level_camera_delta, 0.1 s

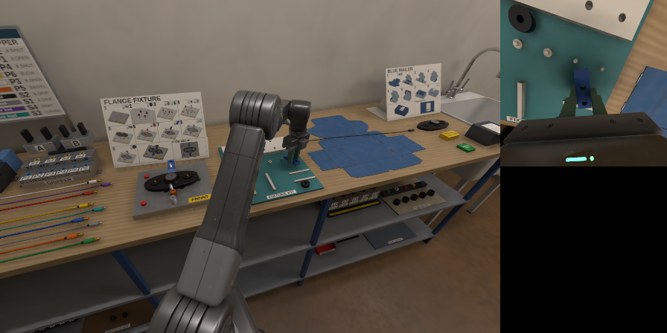R 187 575 751, 0 100 0, 79 0 61, 25. Camera 626, 0 63 77, 100 0 0

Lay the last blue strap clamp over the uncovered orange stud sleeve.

R472451487500503500488
